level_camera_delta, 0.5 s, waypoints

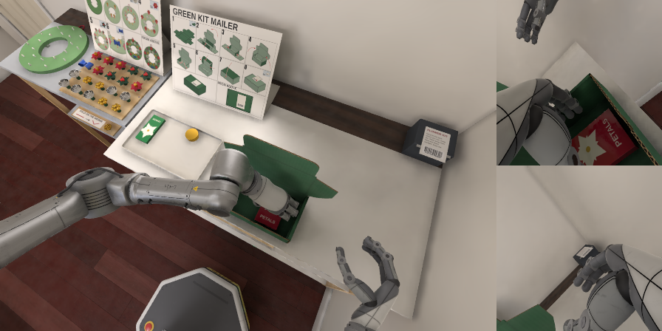R 216 540 35, -24 28 93, 97 0 25, 50, tips 13 18 134, 25 84 135, 7 84 135, -12 84 131. L 41 661 160, 7 99 13, -89 0 46, 85, tips 10 -1 134, 25 -101 136, 6 -102 135, -11 -102 131. Base. Camera 728, -4 91 41, 100 4 0

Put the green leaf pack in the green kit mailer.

R500500500500500500500t500500500 L423452537497500502487t502492500i500505500m500508500r500508500 B500500500
